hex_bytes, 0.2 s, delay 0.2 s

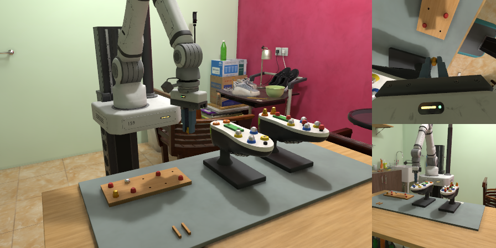R 4 281 853, 0 100 1, -77 -1 63, 14. Base. Camera 445, -1 30 95, 100 2 0

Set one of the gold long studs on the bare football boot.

6C46CE76480B80D443FFF800800800
